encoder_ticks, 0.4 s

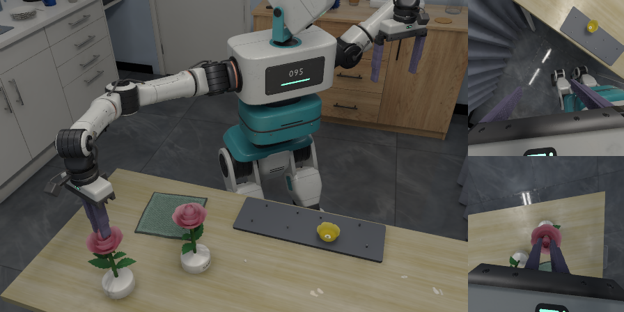R joints 119 73 -111 52 -88 100 -144, 413 -663 230, 0 0 -100, -85 -53 0, 21. L joints 0 127 42 118 -37 101 -132, 270 272 398, 0 0 -100, 0 -100 0, 128. Torso joints 312. Base. Camera 1239 -588 994, -76 26 -59, 35 94 -4
3406,2879,780,2639,1052,3190,405,21,2046,3495,2525,3388,1624,3194,545,128,312,0,0,2048

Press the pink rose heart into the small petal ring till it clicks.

3384,2883,779,2641,1061,3169,404,12,2041,3501,2526,3385,1625,3191,545,128,312,0,0,2048
